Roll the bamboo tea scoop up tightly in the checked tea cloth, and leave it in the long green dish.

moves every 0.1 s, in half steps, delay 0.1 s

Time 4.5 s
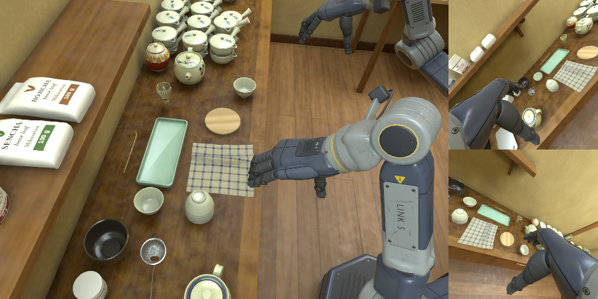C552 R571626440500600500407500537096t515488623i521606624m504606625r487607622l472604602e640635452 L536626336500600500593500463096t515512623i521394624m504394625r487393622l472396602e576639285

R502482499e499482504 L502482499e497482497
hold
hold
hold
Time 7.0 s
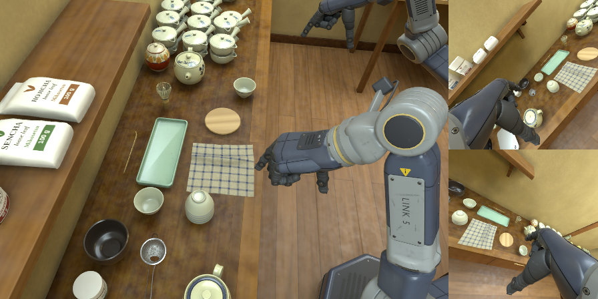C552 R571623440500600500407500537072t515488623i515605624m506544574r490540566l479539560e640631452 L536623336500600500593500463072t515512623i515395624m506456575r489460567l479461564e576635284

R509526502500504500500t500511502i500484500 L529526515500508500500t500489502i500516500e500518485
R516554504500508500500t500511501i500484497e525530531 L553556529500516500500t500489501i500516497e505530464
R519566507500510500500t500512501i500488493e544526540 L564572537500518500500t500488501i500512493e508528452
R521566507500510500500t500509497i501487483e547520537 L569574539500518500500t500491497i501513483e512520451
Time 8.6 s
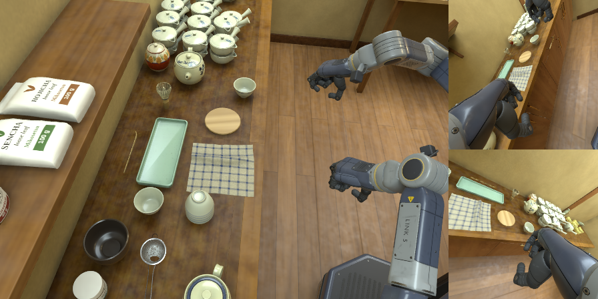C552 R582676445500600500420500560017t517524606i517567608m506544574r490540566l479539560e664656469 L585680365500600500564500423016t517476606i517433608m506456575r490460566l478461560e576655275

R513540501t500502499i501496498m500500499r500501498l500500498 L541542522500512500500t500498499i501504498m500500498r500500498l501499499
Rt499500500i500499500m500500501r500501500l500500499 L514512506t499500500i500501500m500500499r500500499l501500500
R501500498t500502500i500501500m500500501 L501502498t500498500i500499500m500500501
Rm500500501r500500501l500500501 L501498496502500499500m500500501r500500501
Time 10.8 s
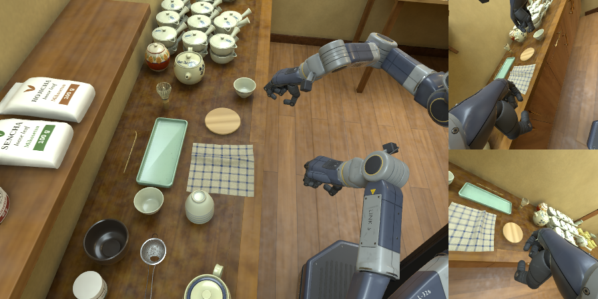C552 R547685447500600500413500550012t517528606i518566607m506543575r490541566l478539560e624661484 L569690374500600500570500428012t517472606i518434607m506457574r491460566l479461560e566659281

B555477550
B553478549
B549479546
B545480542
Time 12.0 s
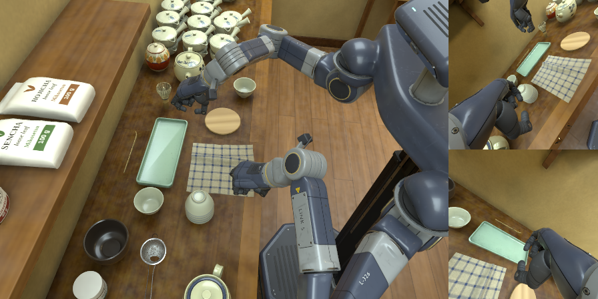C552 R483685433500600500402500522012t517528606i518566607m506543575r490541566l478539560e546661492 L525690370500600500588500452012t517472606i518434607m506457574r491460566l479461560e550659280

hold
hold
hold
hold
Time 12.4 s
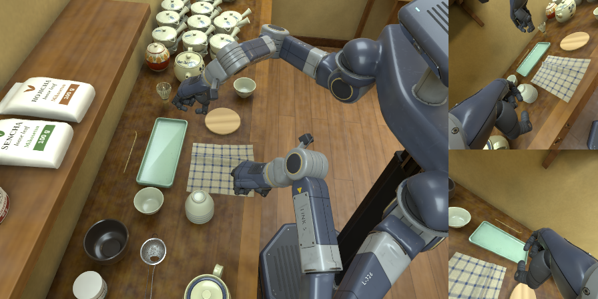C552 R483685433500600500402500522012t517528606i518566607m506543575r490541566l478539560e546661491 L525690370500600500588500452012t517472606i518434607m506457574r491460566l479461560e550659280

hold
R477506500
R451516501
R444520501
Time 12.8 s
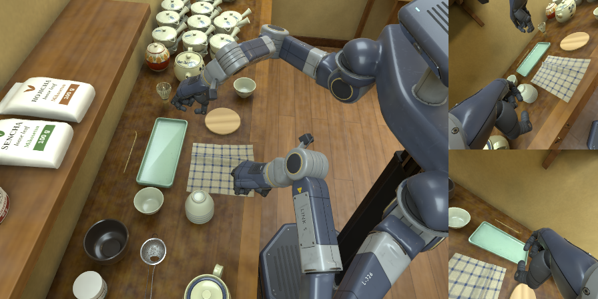C552 R481685433500600500402500522012t517528606i518566607m506543575r490541566l478539560e545661491 L525690370500600500588500452012t517472606i518434607m506457574r491460566l479461560e550659280

R444518501
R446516500e480500479
R446516500e483498482
R446516500e479500477
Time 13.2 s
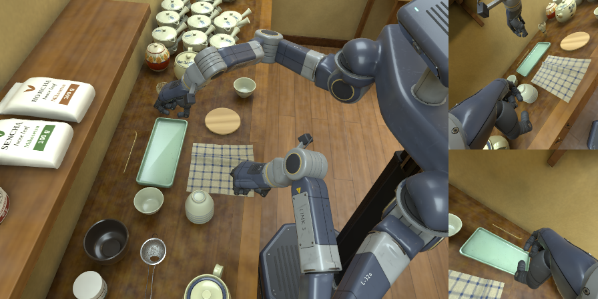C552 R468690433501600500402501522012t517528606i518566607m506543575r490541566l478539560e541662486 L525690370500600500588500452012t517472606i518434607m506457574r491460566l479461560e550659280

R444518501501498502500e479500475
R444520501
R446520500
R448522500 L502500499
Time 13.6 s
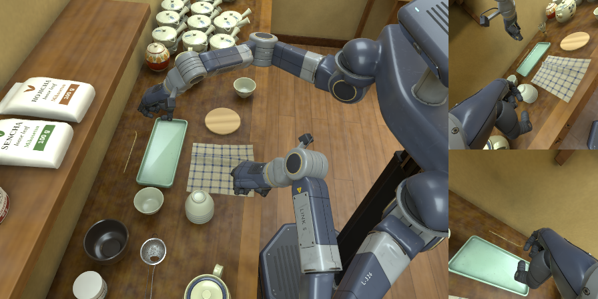C552 R455695433501600500402501521012t517528606i518566607m506543575r490541566l478539560e537662481 L525690370500600500588500452012t517472606i518434607m506457574r491460566l479461560e550659280

R451524501
R451526501
R451530501
R454534500
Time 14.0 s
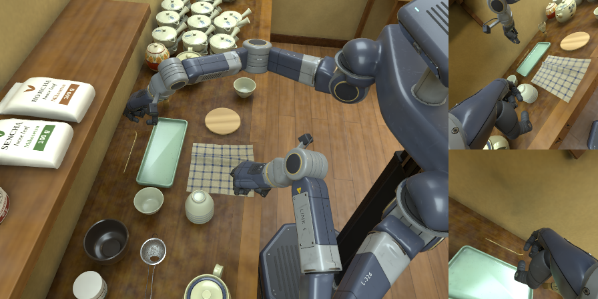C552 R443700434501600500402501521012t517528606i518566607m506543575r490541566l478539560e532664474 L525690370500600500588500452012t517472606i518434607m506457574r491460566l479461560e550659280

R459536501
R461540500
R465544499e483506461
R466546499e485506459
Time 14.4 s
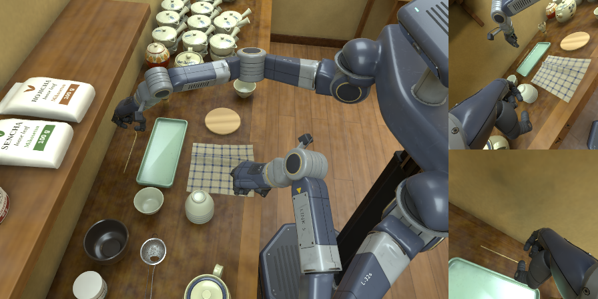C552 R433709434501600500402501521012t517528606i518566607m506543575r490541566l478539560e528666466 L525690370500600500588500452012t517472606i518434607m506457574r491460566l479461560e550659280

R469542500e488510458
R484526500e492508471
R496506501e497500488
hold
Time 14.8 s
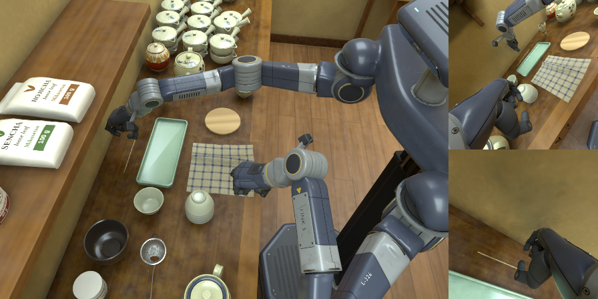C552 R426718434500600500402500521012t517528606i518566607m506543575r490541566l478539560e526667459 L525690370500600500588500452012t517472606i518434607m506457574r491460566l479461560e550659280

hold
hold
hold
R504544501
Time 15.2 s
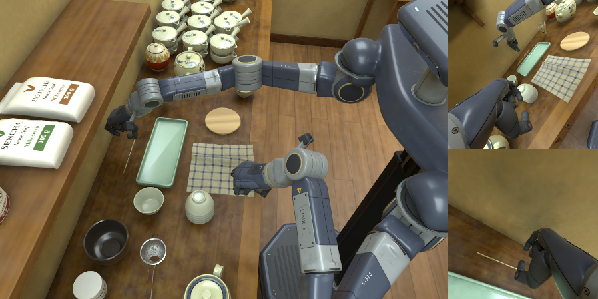C552 R426718434500600500402500521012t517528606i518566607m506543575r490541566l478539560e526667459 L525690370500600500588500452012t517472606i518434607m506457574r491460566l479461560e550659280

R507586502
R507588502
R506566500
R506548500
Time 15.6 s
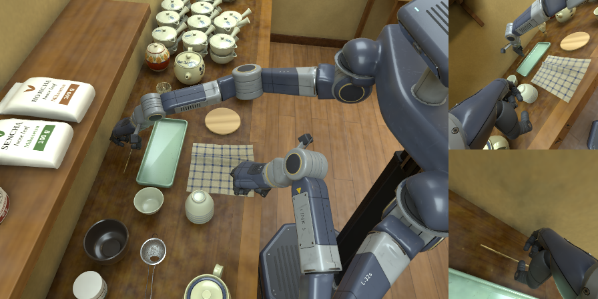C552 R427734435500600500402500521012t517528606i518566607m506543575r490541566l478539560e527674456 L525690370500600500588500452012t517472606i518434607m506457574r491460566l479461560e550659280

R504534501
R502518499
hold
Rt500499501
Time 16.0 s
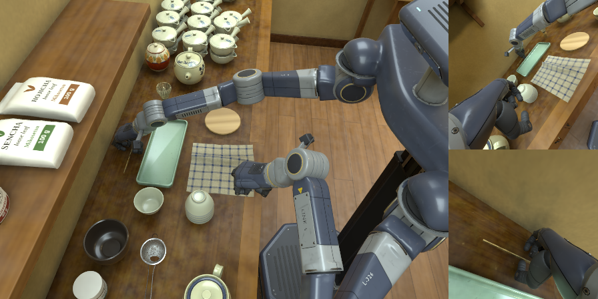C552 R427739435499600500402499521012t517528605i518566607m506543575r490541566l478539560e527677454 L526690370499600500588501452012t517472606i518434607m506457574r491460566l479461560e550659280

Ri499501502
Rt501499502
R504506499t501499502
R506502500t501503502i500498502
R504500501t501504501i501496501
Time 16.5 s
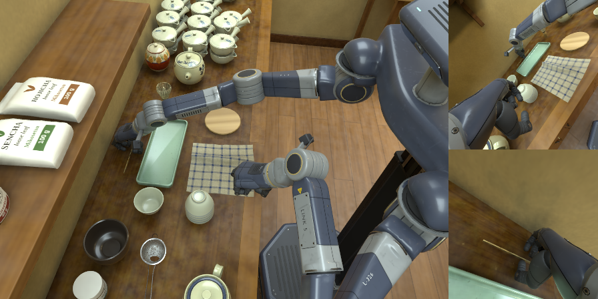C552 R427739435499600500402499521012t517528606i518566607m506543574r490541566l478539560e527676454 L525690370500600500588500452012t517472606i518434607m506457574r491460566l479461560e550659280

Rt501505500
R506502498i500495500
Ri500495500
hold
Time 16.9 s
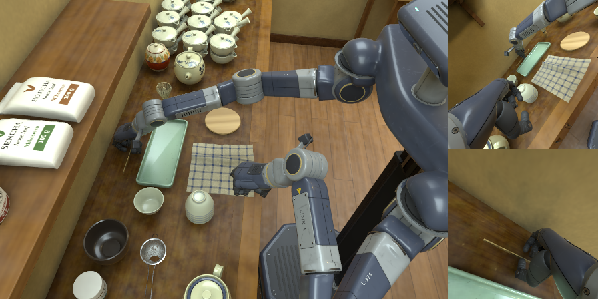C552 R427738435500600500402500521005t518532606i518562608m506543574r490541566l478539560e527676455 L525690370500600500588500452012t517472606i518434607m506457574r491460566l479461560e550659280

Rt500502500i501495500
Rt500502500i501495500
Rt500503500
Rt500503500i500496501
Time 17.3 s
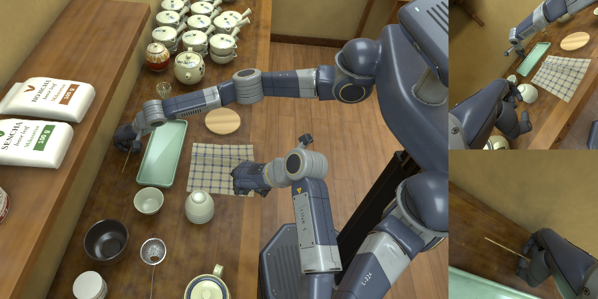C552 R427738435500600500402500521000t518535606i519556607m506543574r490541566l478539560e527676455 L525690370500600500588500452012t517472606i518434607m506457574r491460566l479461560e550659280

Rt500503500i500496500
Rt500503500
Rt500504500i500498500
Rt500501499
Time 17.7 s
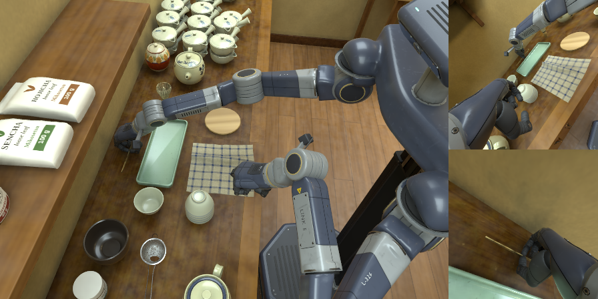C552 R427738435500600500402500521000t518537607i519552608m506543574r490541566l478539560e527676455 L525690370500600500588500452012t517472606i518434607m506457574r491460566l479461560e550659280

Rt500503498i501497498m500500497r500500497l501500498
Rt500503497i501496497
Rt500504498i501495498m500500497l501500497
Rm500500497r500500497l501500497
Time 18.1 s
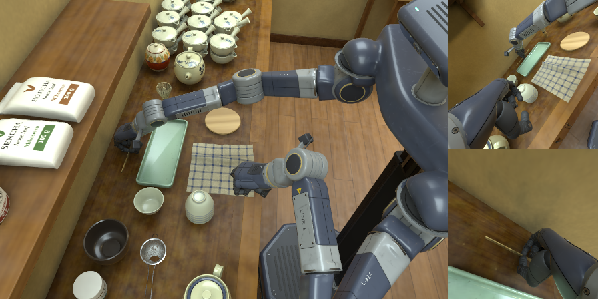C552 R427738435500600500402500521000t518539606i519552607m506543572r490541564l479539558e527676455 L525690370500600500588500452012t517472606i518434607m506457574r491460566l479461560e550659280

Rm500500497
Rm500500497r500500497l500500498
Rt501504498m500500497r500500497l500500498
hold
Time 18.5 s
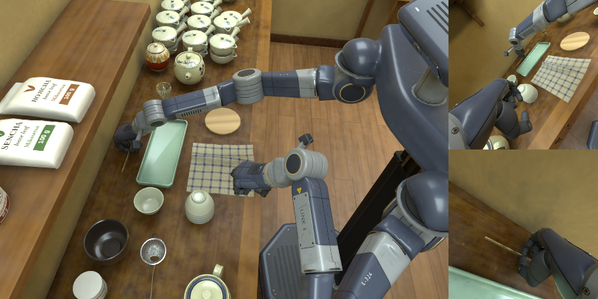C552 R427738435500600500402500521000t518538606i520551607m506544569r490540561l479539555e527676455 L525690370500600500588500452012t517472606i518434607m506457574r491460566l479461560e550659280

R506498498m500500497r500500497l500501498
R506494498
R504490501m500500497r499501498l500501498
R502480501 L506504498
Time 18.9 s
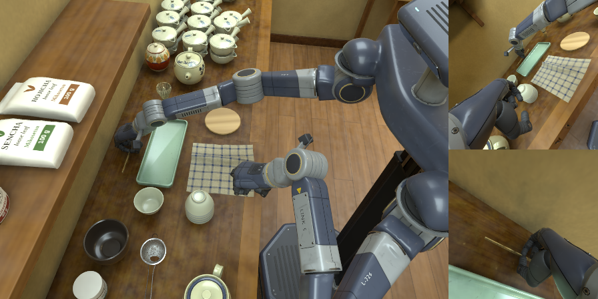C552 R427738434500600500402500521000t518538606i520551608m506544566r491540558l479540553e527676455 L525690370500600500588500452012t517472606i518434607m506457574r491460566l479461560e550659280

R506448498e496476516 L521538494
R514414496m500501499r500501499l500501499e498464530 L535566491500498500500
R533404493e506468544 L528548495
R553414490500498500500
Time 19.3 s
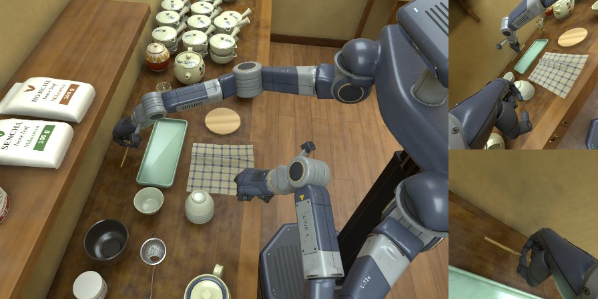C552 R428728434500600500402500521000t518538606i520551608m506544564r490541557l478541552e527672460 L529698368500600500588500453012t517472606i518434607m506457574r491460566l479461560e552664279

R572436489r500502499
R588458487
R598478486499498498500e536508555
R602490485e536510550 L502500499
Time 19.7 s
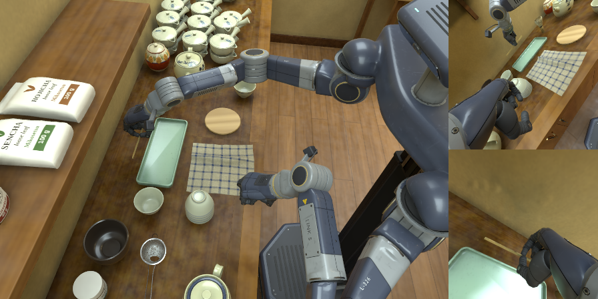C552 R443713432499600500402499521000t518538606i520551608m506545563r490543556l478542551e533670473 L530700368500600500588500453012t517472606i518434607m506457574r491460566l479461560e553665278

R604496484499498498500e536514542
R604500484e537518538
R604500484499498498500e533518528
R604500484e532516527
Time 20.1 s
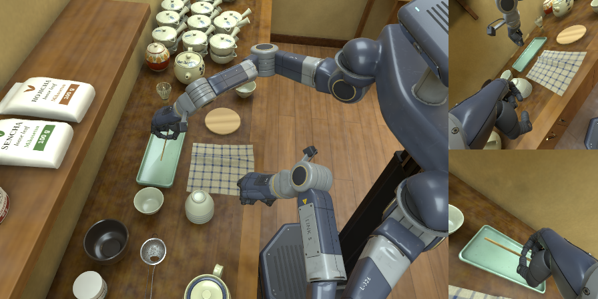C552 R465711428499600500402499519000t518538606i520551608m506545563r490543556l478542551e542673484 L530700368500600500588500453012t517472606i518434607m506457574r491460566l479461560e553665278

R602500485499496498500e531514523
R602500485e528512519
R603502482
R603506482501498498500
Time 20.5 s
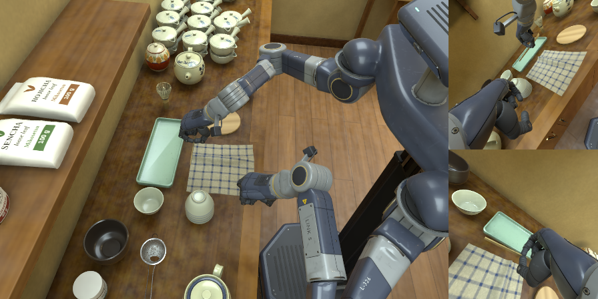C552 R487711425499600500401499517000t518538606i520551608m506545563r490543556l478542551e550677490 L530700368500600500588500453012t517472606i518434607m506457574r491460566l479461560e553665278

R602512485e521516509
R600522485499498498500
R595534484
R585540485e520528499
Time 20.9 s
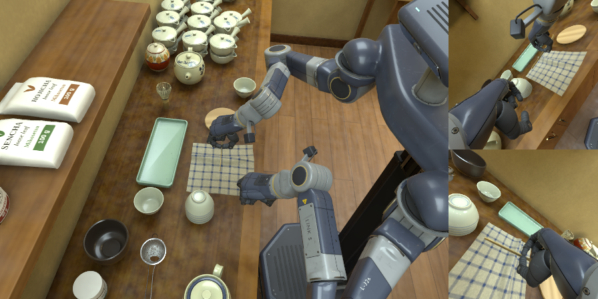C552 R509714422499600500401499516000t518538606i520551608m506545563r490543556l478542551e555681492 L530700368500600500588500453012t517472606i518434607m506457574r491460566l479461560e553665278

R552526492
R518508497
R502502499
hold
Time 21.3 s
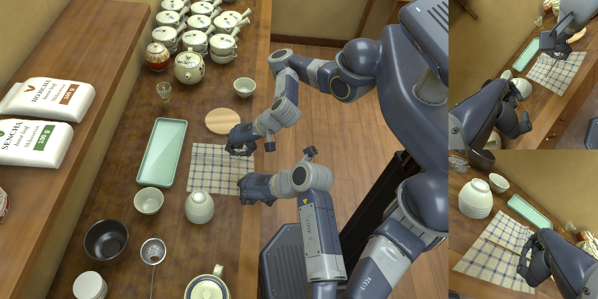C552 R521720420499600500401499516000t518538606i520551608m506545563r490543556l478542551e559685492 L530700368500600500588500453012t517472606i518434607m506457574r491460566l479461560e553665278

hold
hold
hold
R502530499 L502512499
R502562499502500499500 L502524499
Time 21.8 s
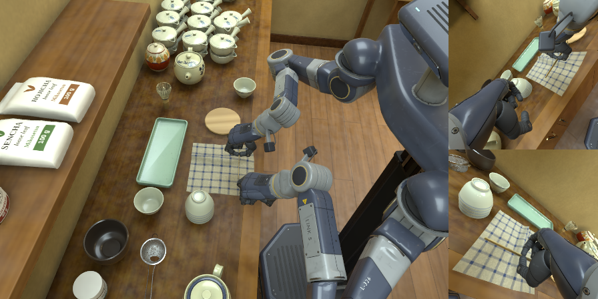C552 R521720420500600500401500516000t518538606i520551608m506545563r490543556l478542551e559685492 L530700368500600500588500453012t517472606i518434607m506457574r491460566l479461560e553665278

R502564499e518512504 L502528499
R502552499e511506503 L502530499
R502540499 L501530498
R502530499t501503499 L501526498
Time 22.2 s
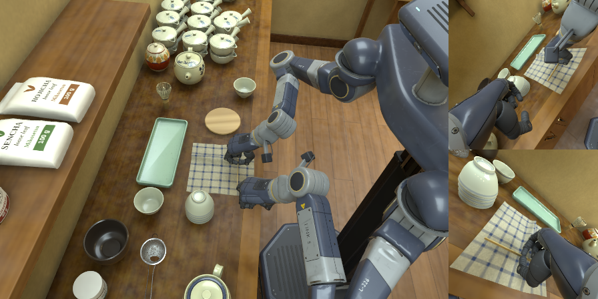C552 R521733420500600501401500516000t518538606i520551608m506545563r490543556l478542551e562688493 L530706368500600500588500453012t517472606i518434607m506457574r491460566l479461560e555669278

R502516499t500501499i500499499 L502516499
Rt500499500i500501500
Rt500498500i500502500
Rt500496500i500504500
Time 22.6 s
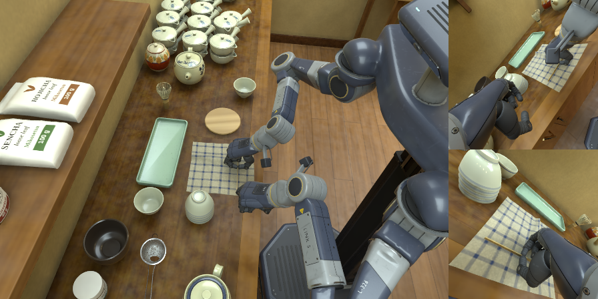C552 R521737420500600500401500516000t518538606i519552608m506545563r490543556l478542551e564689493 L530710368500600500588500453012t517472606i518434607m506457574r491460566l479461560e556671277

Rt500495500i500504500
Rt500491500i499512500m500499505r500498504l500498504
Rt500495500i498510500m500500506r500499503l500499503
Rt500497500m500500506r500498507l501498506
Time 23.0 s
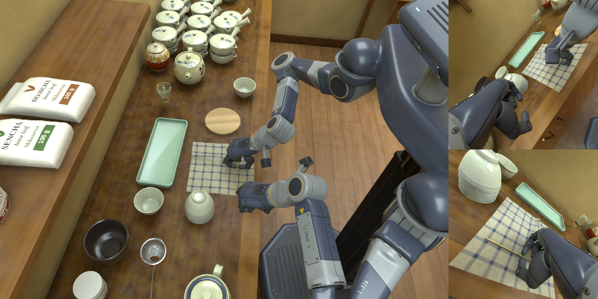C552 R521737420500600500401500516004t518532606i519557608m506544564r490543556l478541552e563689493 L530710368500600500588500453012t517472606i518434607m506457574r491460566l479461560e556671277

Rm500500506r500499504
R502496501500498500500t500498500i500502500m500499505r500500504l500500503 L503502503
R505476505500494500500i500502500r500500502l500500502 L505514526
R511460511500488500500m500500502r500500502l500500502 L505528548e461516546
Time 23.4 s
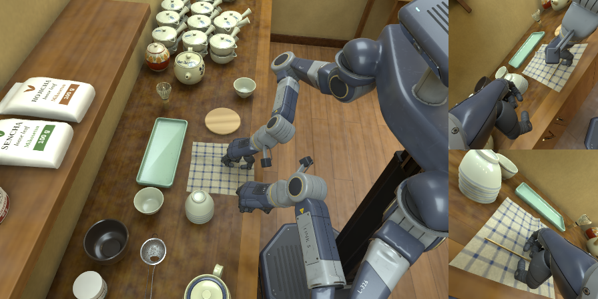C552 R521737420500600501401500515011t518529606i517565608m506544572r490541563l479539557e564689493 L530710368500600500588500453012t517472606i518434607m506457574r491460566l479461560e556671278

R518468522500478500500 L506534559e456516558
R523486531500470500500r500500502 L506534561e460520560
R528494534500466500500r500499501 L506534561e465522561
R530496533498466501500r500499501 L508534558e471522562
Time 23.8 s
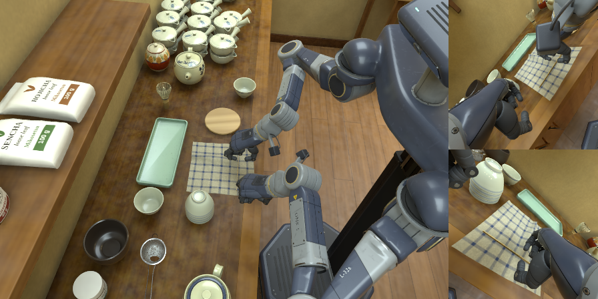C552 R524731424500600501400500499013t518527606i518567608m506543574r490541565l478539559e571680501 L530718380500600500588500453012t517472606i518434607m506457574r491460566l479461560e547675290

R529496531498466499500 L507534556e475522561
R527496530500466500500 L505534557e479522562
R527498530500466500500 L505536557e484520562
R524498529500470500500 L506532552
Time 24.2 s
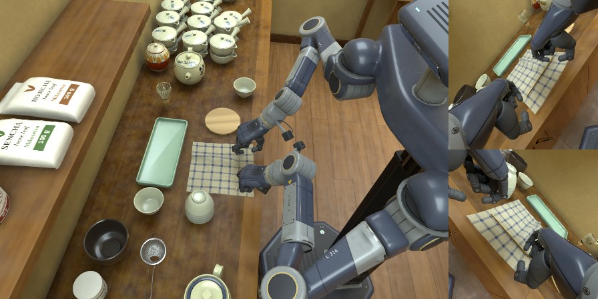C552 R530730432500600501404500473013t518527606i518567608m506544574r490540566l479539559e587663510 L531725394500600500588500453012t517472606i518434607m506457574r491460566l479461560e541680303

R515496519498482501500 L505518532
hold
hold
hold
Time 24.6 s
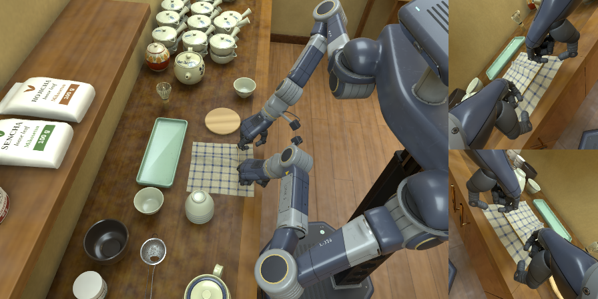C552 R533730436500600500409500459013t518527606i518567608m506544574r490540566l479539559e594650511 L532730401500600500588500453012t517472606i518434607m506457574r491460566l479461560e539683311

hold
L502500499
R504504499 L502504499
R501524498 L502524499
